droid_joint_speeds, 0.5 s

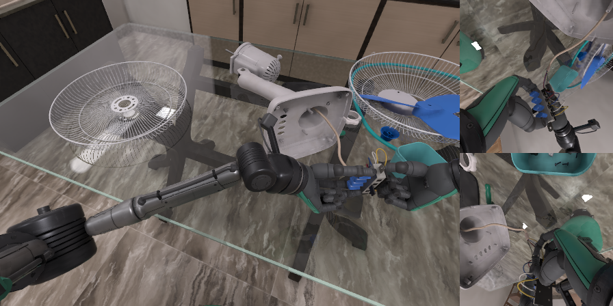R joints 33 73 -43 109 106 -54 110, 453 -193 128, 15 97 -20, 9 -21 -97, 0, tips 18 37 107, 21 52 109, 7 45 62, -10 43 56, -22 42 50. L joints 37 23 -59 111 49 -47 157, 412 -167 156, 16 -98 9, -18 6 98, 59, tips 15 -9 124, 23 -82 126, 6 -85 126, -10 -43 56, -22 -41 51. Torso joints 254. Camera 128 17 541, 62 14 -77, 20 -98 -2

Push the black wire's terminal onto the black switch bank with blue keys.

[0.08, -0.16, -0.01, -0.25, -0.02, -0.14, -0.09, 1.00, 0.000, 0.000, 0.000, 0.000, 0.000, 0.000, 0.000, 0.000, 0.000, 0.000, 0.000, 0.000, 0.000, 0.000, 0.000, 0.00, 0.00, 0.00, 0.01, 0.00, 0.00, 0.00, 0.54, 0.000, 0.000, 0.000, 0.000, 0.000, 0.000, 0.000, 0.000, 0.000, 0.000, 0.000, 0.000, 0.000, 0.000, 0.000, 0.000]
